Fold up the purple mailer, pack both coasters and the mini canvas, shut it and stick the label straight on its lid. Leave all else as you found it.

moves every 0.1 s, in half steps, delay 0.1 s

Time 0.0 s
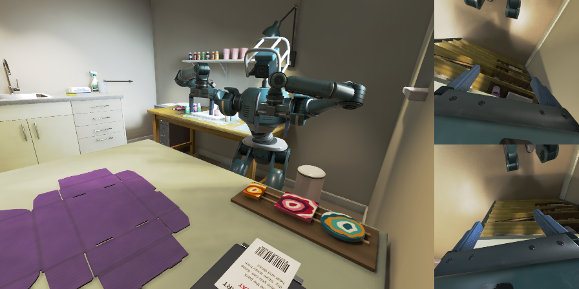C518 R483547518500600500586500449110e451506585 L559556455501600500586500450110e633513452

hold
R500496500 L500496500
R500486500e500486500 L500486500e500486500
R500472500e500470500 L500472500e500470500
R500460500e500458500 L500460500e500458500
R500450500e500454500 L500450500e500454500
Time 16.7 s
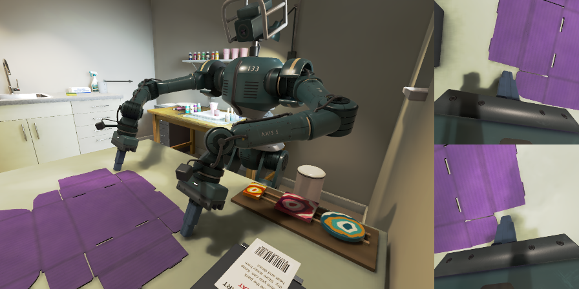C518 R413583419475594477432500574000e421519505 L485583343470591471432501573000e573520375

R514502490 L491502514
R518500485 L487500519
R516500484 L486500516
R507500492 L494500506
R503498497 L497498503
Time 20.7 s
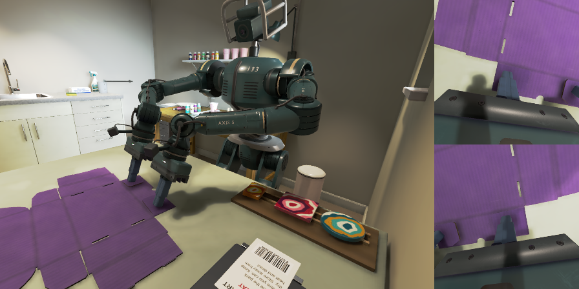C518 R435581396475594477432500574000e432519481 L464581366471591472432501573000e554521379

R500436500 L500472500
R499414502 L500460500
R501416504497500503540 L500458500
R499442515490500511540 L501460498
R502468526480500521540 L501462498
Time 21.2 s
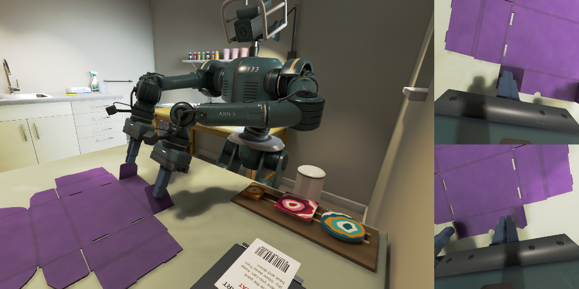C518 R435564396473593475432500573007e430512482 L464574366471591472432501573000e555518378

R504488531477500526532 L500462500
R506496532474500527500 L500462500
R506500532474500527500 L501462492
R508498532474500527500e486502529 L501462485
R508496532476502528500 L502466475
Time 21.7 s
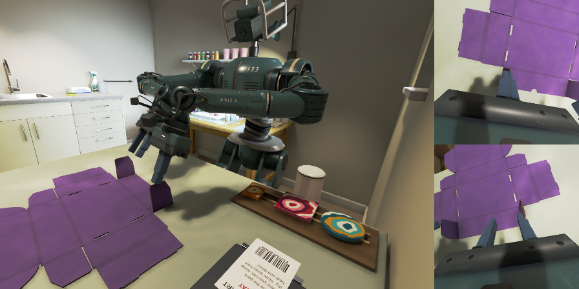C518 R436561405453576456432500573044e424511492 L464563365471591472432501573000e555513377

R507496530477502526500 L501470471
R504500518484500516500 L501482479
hold
hold
hold
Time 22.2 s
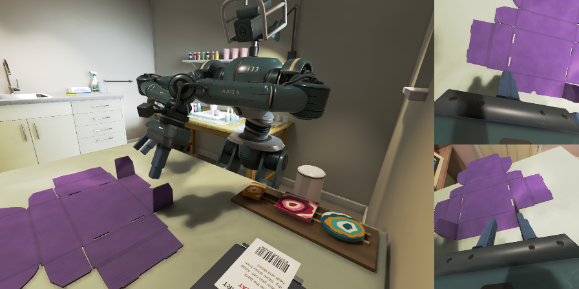C518 R438560409442561446432501573044e423513496 L464558361471592472432501573000e556510377

R482516496502498501500 L503500492499500502500
R462534494500496500500 L503500484499498504500
R451542494500496500500 L503500478
R454540493500496500460 L503500480497498501500
R465534486500496500460 L504500480497498503500
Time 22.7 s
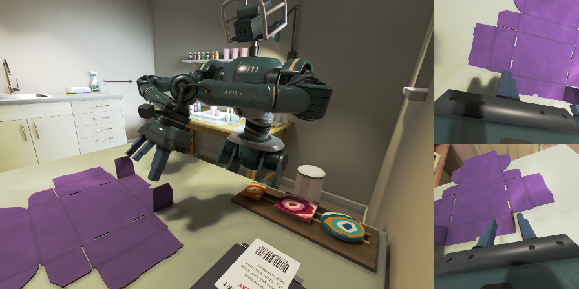C518 R430567408443562445430500572044e422515499 L465558357470591471431500573000e557511377

R475528481500498500460 L504502480497498503500
R484516486500500500466 L503502480497498501500
R490510492 L503500480497498501500
R494504498 L503500480497498503500
L505500479497498503500
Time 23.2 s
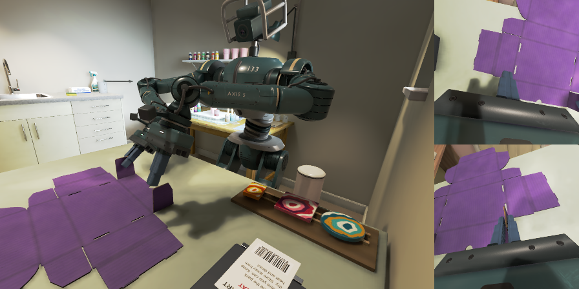C518 R424572405444562445430500571003e422517500 L466558352468589468430501571000e558511376

L504502480
R500500500501500498500 L503502480497498503500
R496500499506500494500 L503504480
R496500499513500487500 L504506480497498501500
R501500504525498477500 L502506482497498501500
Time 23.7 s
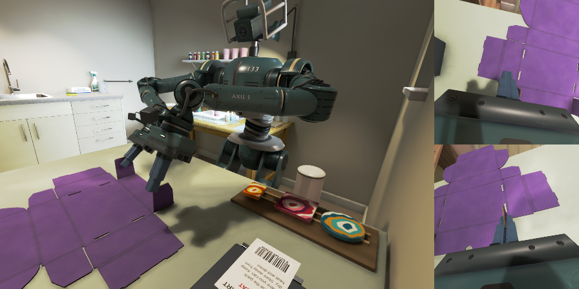C518 R424572405446565446430500571002e422517500 L467559347467588466429501570000e559511376

R511498512534498467500 L502508482497498503500
R522500522541496461500 L504508482
R530502529543494460500 L504510480497498501500
R535502535537494464500 L502510482497498503500
R536504537531496470500 L501512484
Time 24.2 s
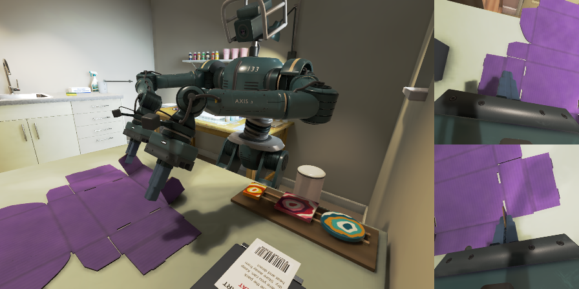C518 R428571410471591469427500568002e422510498 L467561342466586463427501569000e560513376

R536504537521496482500 L503512484499498502500
R532506532514496490500 L503512484499498502500e504498499
R511510512523498480500 L503512486497498501500
R492518493541498465500 L501512485
R484522484545500460500 L501514485497500501500
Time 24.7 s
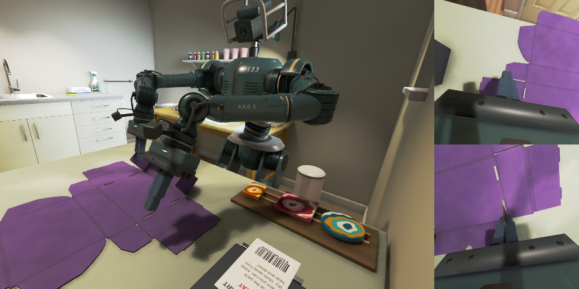C518 R434572416490599488425500566002e422509497 L468564338465585461426501568000e561513376

R487526483541500467500 L501512485
R487530483529500476500 L502510488499498502500
R484536480515500488500 L500512487499498502500
R480542477 L501514485497498501500
R476552477 L499516483497498501500
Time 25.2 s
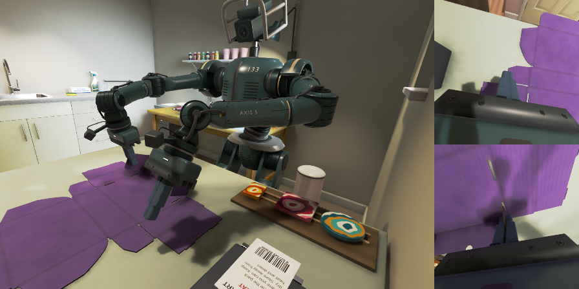C518 R431574412515597517425500566002e434512477 L469567335464584459426500567000e561515376

R477558480494502506524 L499518483
R480554485 L498518480499500502500
R487528489 L498516480
R495492496 L504508487497498503500
R488484492488500511475 L503512491
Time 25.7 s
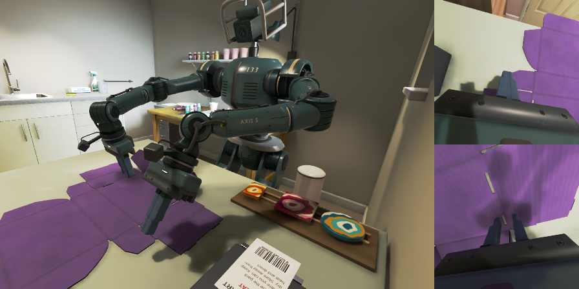C518 R428580409514598516425500566026e439516472 L469570330463583458425500567000e561517376

R462470475473500525500e461470542 L501528492
R435456468458500537500e446460554 L499534497
R413458477455500540500 L502536501
R399476487456500538500 L500532500
R390490488459500535500 L497528501
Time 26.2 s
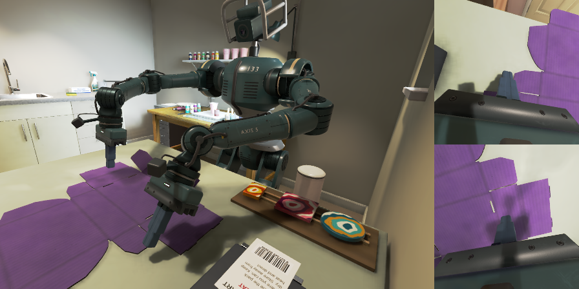C518 R413572404488598487425500566000e429509483 L469578329463582457425500566000e560520377

R391498486462500532500 L499520502
R393506485464500530500 L501512498
R411522487470500526500 L501510498
R449550494482500515500 L500510500
R482564498e506528494 L500510500
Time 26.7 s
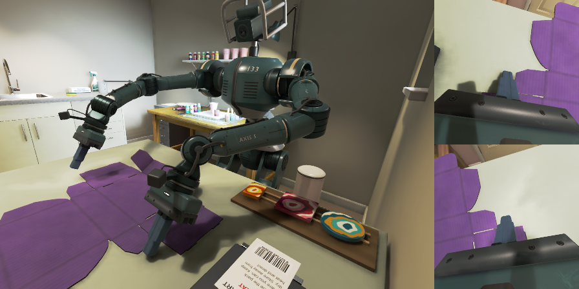C518 R387574401463583458425500566000e423513495 L469582329462582457425500566000e559522378

R499552497 L500510500
R501528498 L500508500
hold
hold
R511506474 L496504507
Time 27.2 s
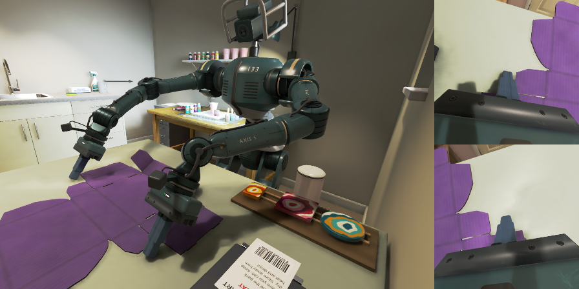C518 R386582400462582457425500566000e424517494 L469583329462582457425500566000e559523378

R522502453 L489500513
R527500452 L484500516
R517502476 L488500511
L491500508
R503498499 L497498503
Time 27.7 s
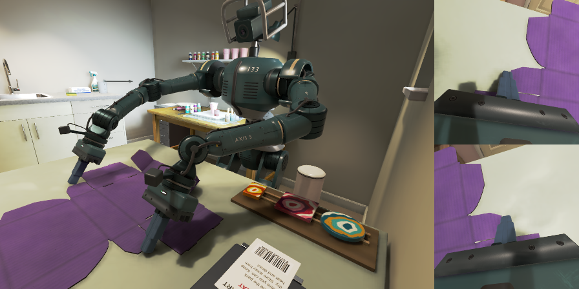C518 R390582393462582457425500566000e428518487 L467583331463582457425500566000e558523379

R503488497 L494486504
R506474496498500499500 L494472504
R511464493 L491464508
R514464490 L488466511
R513470487 L486470510
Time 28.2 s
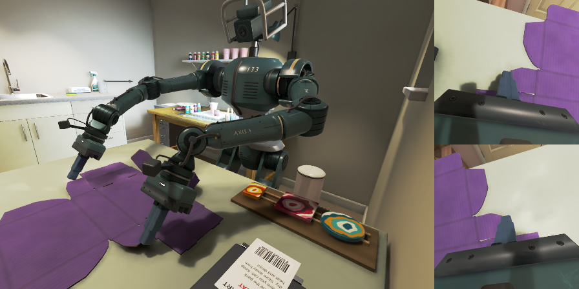C518 R391577393462582457425500566000e427516488 L466578332463582456425501566000e558521378

R511480491 L489478509
R503502499 L497502501
R492526506 L507526492
R487542508 L512544489
R489542507 L509542492
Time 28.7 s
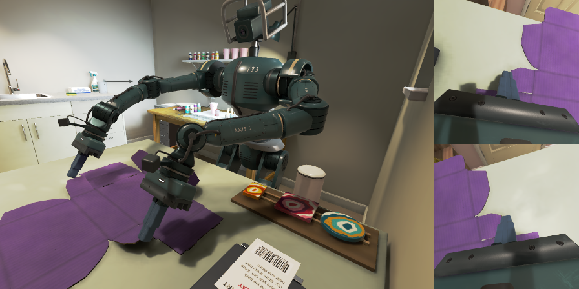C518 R391578393462582457425500566000e427515488 L466578332463582457425501566000e558520378

R499526504 L503526499
R505508497 L495508503
R508488494 L492490506
R509476492 L491476508
R512468489 L487468513
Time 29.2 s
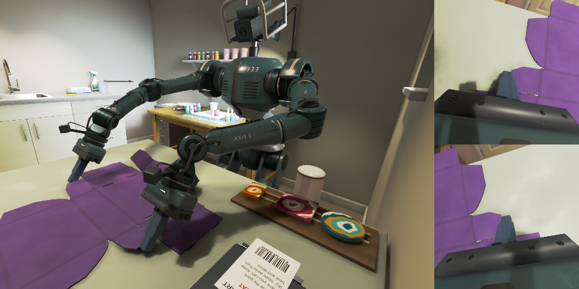C518 R391580393462582457425500566000e427517488 L466580332463582457425501566000e557522379

R517468487 L485468514
R520470484e502478488 L480468516
R523472480 L477472520
R527478477 L473478523
R529484476 L471486524
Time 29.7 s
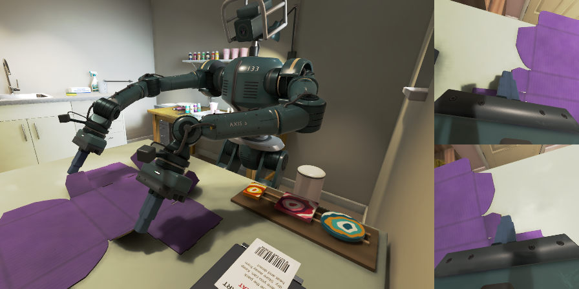C518 R394572390462582457425500567000e428513486 L463573334463582456424501565000e556519378

R535492472 L465492528
R541500467 L459500533
R541502467 L461502529
R540502469 L461504533
R537514470 L464514532
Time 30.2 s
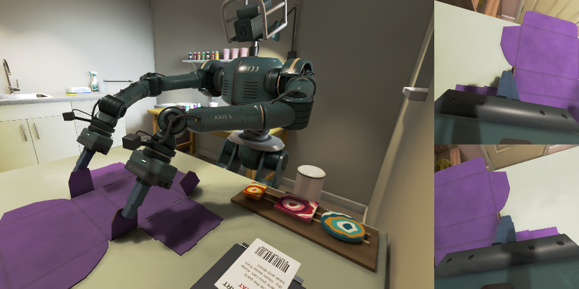C518 R403570383462582457425501566000e431512481 L454570342462582457425500566000e549518381

R535524472 L465524528
R532536475 L469532523
R524542479 L475532519
R516532484 L482530515
R512528489 L486528510
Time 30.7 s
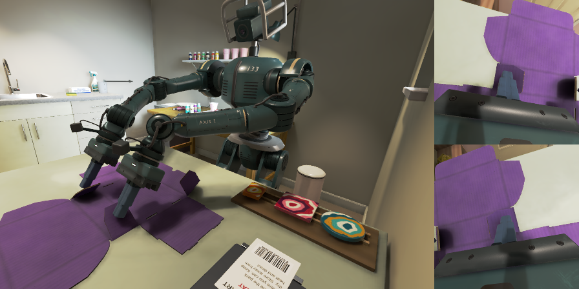C518 R411576376462582457425500566000e437515474 L447577348463582457425500566000e541521386

R508524494 L492524506e487506508
R506518496 L494520504e492504506
R503510497 L497510501e497500503
R503500499 L499502502
R500470500 L499478502
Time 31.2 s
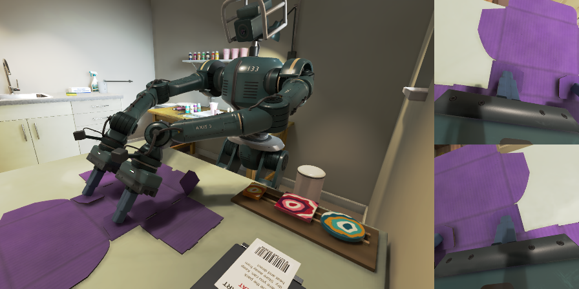C518 R412580375462582457425500566000e440518472 L445581349462582456425500566000e538522388

R500436500 L500452500
R494412504 L503432499
R491418514503500499500e478452516 L504434501
R470444540503498497500e461460542 L504440514
R452472568506496496500 L507450530
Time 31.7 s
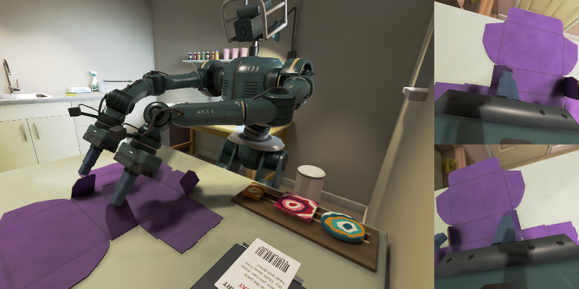C518 R411564377463582457425500566000e436510474 L445567350462582457425500566000e540517385

R443494586506494496500 L512468553
R449504588508496494500 L515490568503500499500
R459516592509498492500 L521512570509498492500
R466526594511500491500 L522528566517498487500
R469534599512500489500 L521538562521496482500
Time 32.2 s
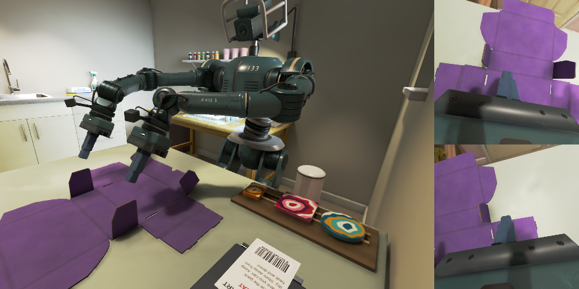C518 R398564400469587462423500563000e423507493 L450564365466585460424500565000e544514383

R471532598511500491500 L521542558521496482500
R473536594511500491500e481502570 L520546553521498482500
R476542585511500491500e487504559 L518550546520498486500e489518509
R484556554e495518534 L509556528512498489500
R494568523e501524511 L503556509
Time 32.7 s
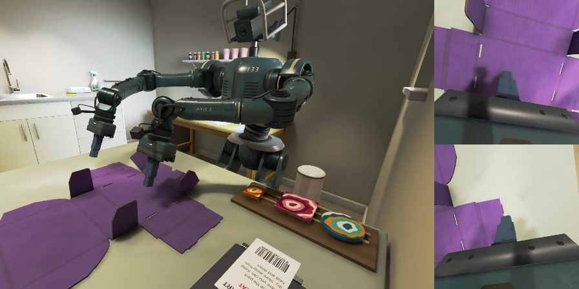C518 R391575425476593470423500564000e417510514 L455577379481595476423500563000e540519386

R499558504 L502548501
R501536498 L501534498
R500514500 L500516500
hold
R499510502503500499500
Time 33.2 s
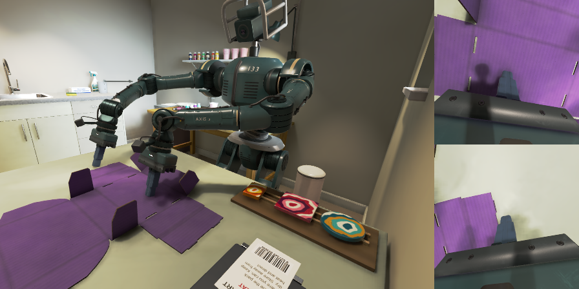C518 R391583425476592470423500564000e418513513 L455583379481595475422501563000e540522387

hold
R500508500 L502516501
R504506495 L500518500
R510502491 L500522500
R513500485
R513500485
R505500491
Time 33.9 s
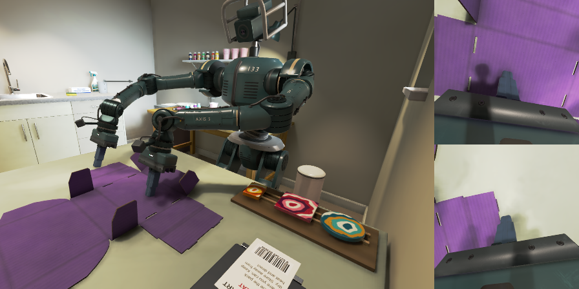C518 R393583424476593471423500563000e418513512 L455583379481595475422501563000e540522387

R502498494
R504482493
R507464492
R510450489
R513448485
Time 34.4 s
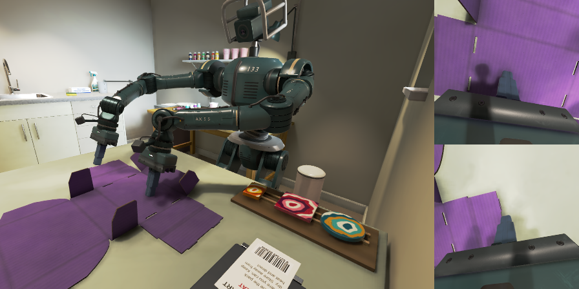C518 R394579423476593471423499564000e418512511 L455583379481595475422501563000e540522387

R519446481
R519454481
R502492494
R484534509
R473560518
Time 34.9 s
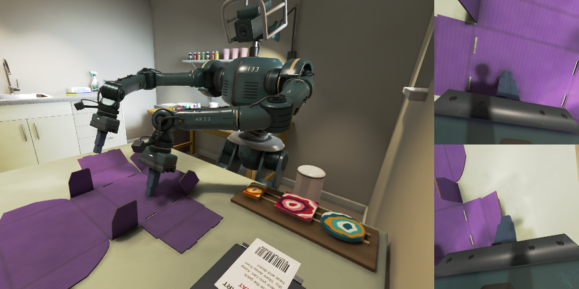C518 R396570421476593471423500564000e418509511 L455583379481595475422501563000e540522387

R473564516
R482554511e501516503
R496540501
R507520492
R513506487
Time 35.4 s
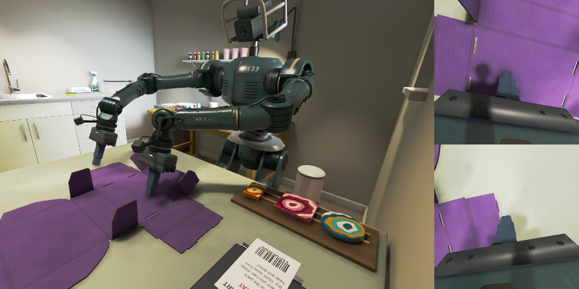C518 R392582424476593471423500564000e418513512 L455583379481595475422501563000e540522387

R513478485
R513456485
R522442480
R529438476
R536438470
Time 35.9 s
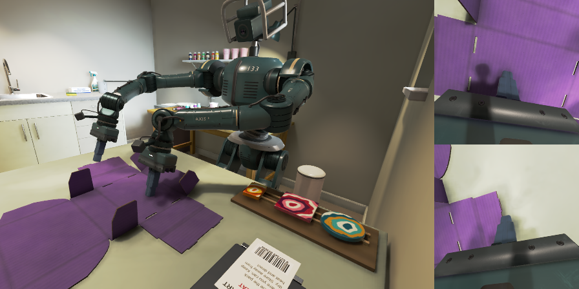C518 R395573422475593472423499564000e418509510 L455583379481595475422501563000e540522387

R541442465
R544448462
R547456461e507474467
R548464459e511478461
R550470458e514480458
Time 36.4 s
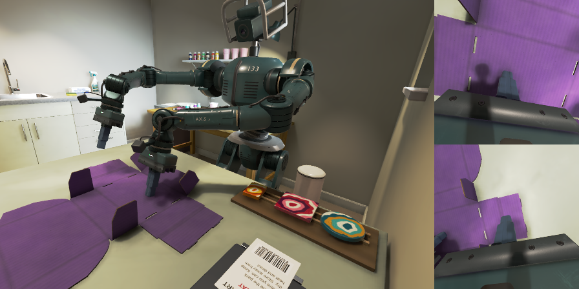C518 R407559413476593471423500564000e420502503 L455583379481595475422501563000e540522387

R553482455
R553490455
R553500455
R542504463
R504500495
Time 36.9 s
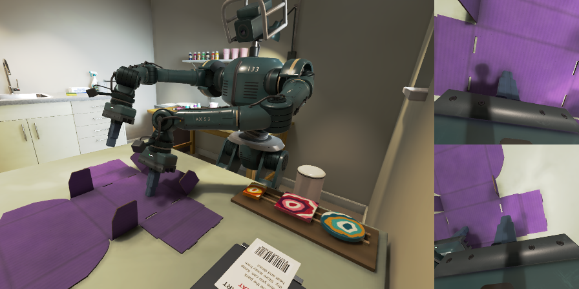C518 R421555402476593471423500564000e424501491 L455583379481595475422501563000e540522387

R461492527 L500520500
R439486543 L500506500
R439484543 L505486497
R450480536 L527462475502500501500
R470478526500500500540 L553444448499498502500
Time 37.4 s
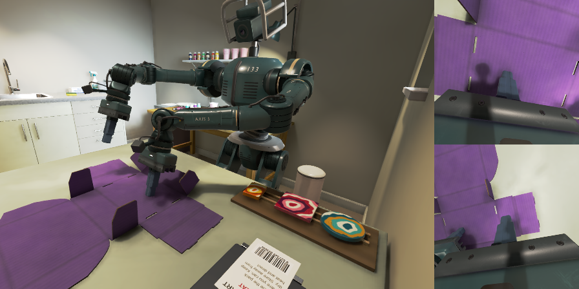C518 R412553408476593471423500564000e421501499 L455582379481595476423501563000e540522386

R520488492503500497540e506488483 L572460431497498503500
R565502458506498496540e520490446 L580486426
R587512441508498496540e532494424 L585502423497500501500
R589520441508498496540 L587502424497500503500
R580540451505500497540 L584498427497500503500
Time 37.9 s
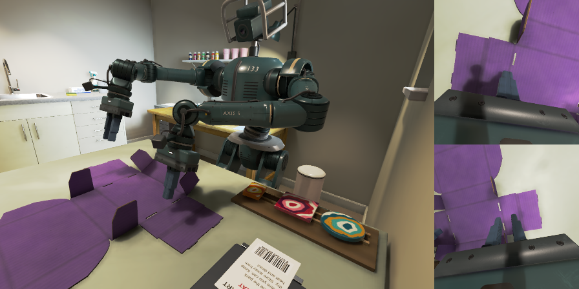C518 R419551404479594474422500563025e423499493 L473574362480594474422501562000e560518377

R570566460503500499540 L584500425497500503500
R561580468502500501540 L584500425
R556586472502500501537 L579506429497500501500
R538592481 L554532453497500501500
R520594492e518542483 L527554475e518510502
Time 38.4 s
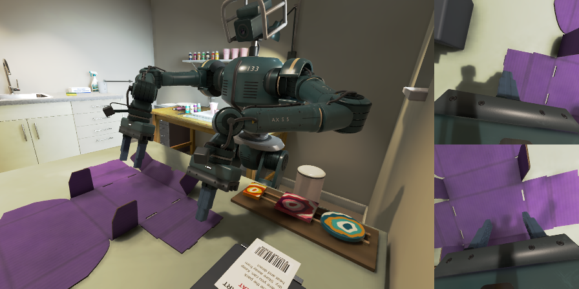C518 R439570393480595477422498563075e433509477 L497575341477593471422500563000e583518374

R505578497 L507550492e501512503
R501552498 L501530498
R500524500 L499516502
hold
hold
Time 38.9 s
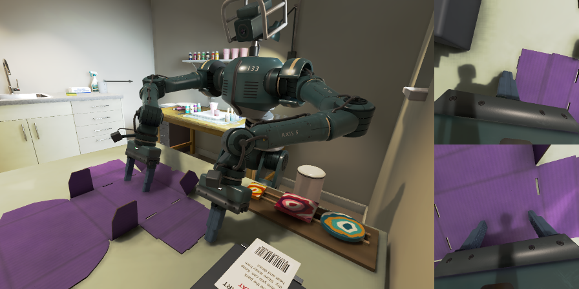C518 R440582392480595476422499563089e435514476 L499583339476593471422500563000e583520375

R501520503 L496504507
R501524503 L490500511
L485500514500500500500
L487500508
L492502506
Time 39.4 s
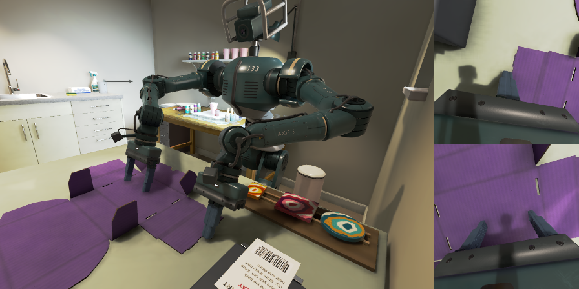C518 R440582392479595476422499563089e435514476 L497583342477593470422500563000e582520375

L493498502
L492482504
L490464505
L487452508
L484448511
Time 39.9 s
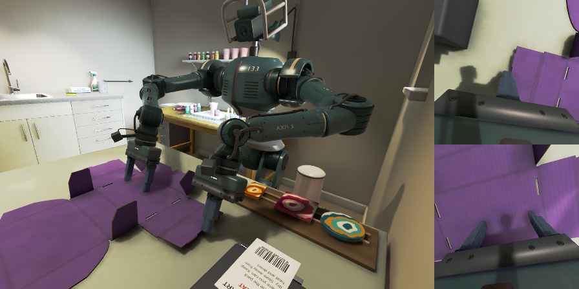C518 R440582392479595476422499563089e435514476 L496577342477593470422501562000e581518374

L478446516
L478454516
L493492502
L513534487
L524560479
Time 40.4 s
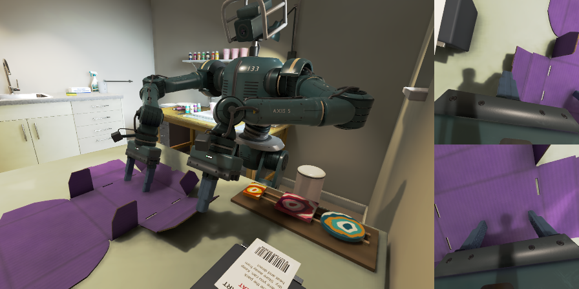C518 R440582392479595476422499563089e435514476 L494570344477593470422501562000e580515374

L522564478
L514556484
L504540495
L492522504
L487508506
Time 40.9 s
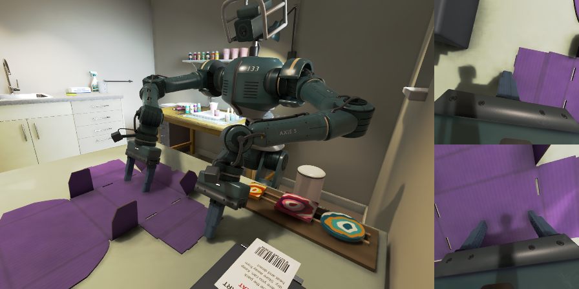C518 R440582392479595476422499563089e435514476 L498583341477593471422500563000e583520375

L487502506
L491496503
L487476506
L484454511e496474494
L475442517
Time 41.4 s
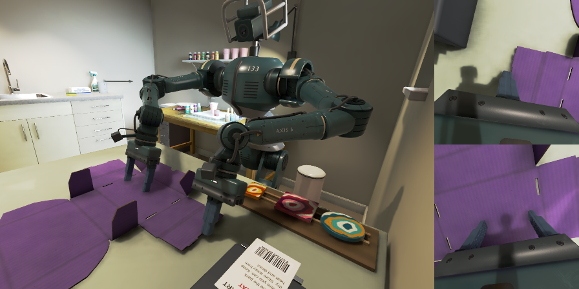C518 R440582392479595476422499563089e435514476 L496578342478593470421501562000e581518374

R501524503 L469440523
L461442527
L456442531
L452448537
L449454538
